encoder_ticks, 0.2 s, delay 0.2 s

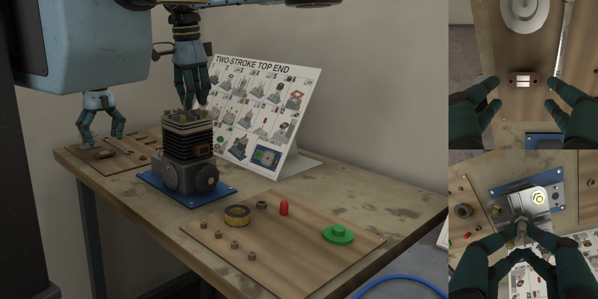R joints 88 11 -95 102 -97 88 -151, 386 38 207, 8 -4 -100, 46 89 0, 8, tips 18 -13 131, 19 11 131, -19 4 131, -19 -7 131. L joints 90 80 -124 115 -106 59 28, 359 360 63, 0 0 -100, 98 -21 0, 64, tips 18 40 131, 19 -40 131, -19 -40 131, -19 40 131. Torso joints 841. Base. Camera -278 -561 412, 74 57 -34, 61 -79 0
3052,2169,972,3204,943,3047,326,8,18,-13,131,19,11,131,-19,4,131,-19,-7,131,3071,2958,634,3357,838,2719,2363,64,18,40,131,19,-40,131,-19,-40,131,-19,40,131,841,0,0,2048

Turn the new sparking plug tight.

3030,2167,992,3200,971,3096,963,0,18,0,125,19,-11,120,-19,-16,119,-19,13,120,3070,2959,633,3356,839,2718,2361,64,18,40,131,19,-40,131,-19,-40,131,-19,40,131,841,0,0,2048
